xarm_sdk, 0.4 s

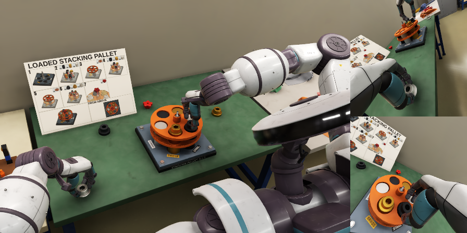R 621 27 166, 1 0 -100, 99 -17 1, 44, tips 22 26 153, 34 90 155, 8 91 155. L 535 467 34, 0 -1 -100, -64 77 -1, 26, tips 22 -36 152, 33 -82 154, 8 -83 154. Base. Camera -185 485 921, 70 -34 -63, -37 -92 8
right.set_servo_cartesian([620.7, 26.7, 165.9, 179.5, 0.0, 80.4])
right.set_gripper_position(318)
right.move_thumb(21.7, 25.9, 153.1)
right.move_index(33.9, 90.3, 154.6)
right.move_middle(8.5, 91.3, 154.7)
left.set_servo_cartesian([535.3, 466.8, 34.5, -179.4, -0.3, -140.5])
left.set_gripper_position(189)
left.move_thumb(22.2, -35.7, 152.1)
left.move_index(33.2, -81.9, 154.1)
left.move_middle(8.4, -83.2, 153.8)
base.move(0.0, 0.0, 0.0)

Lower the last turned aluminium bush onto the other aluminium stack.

right.set_servo_cartesian([616.3, -23.3, 181.9, 179.9, 0.1, 81.5])
right.set_gripper_position(335)
right.move_thumb(21.8, 24.7, 153.0)
right.move_index(33.9, 91.0, 154.6)
right.move_middle(8.4, 92.1, 154.7)
left.set_servo_cartesian([537.0, 462.2, 47.2, -179.4, -0.3, -140.5])
left.set_gripper_position(84)
left.move_thumb(23.2, -55.4, 146.3)
left.move_index(32.5, -71.2, 151.3)
left.move_middle(8.3, -69.9, 149.8)
base.move(0.0, 0.2, 0.0)
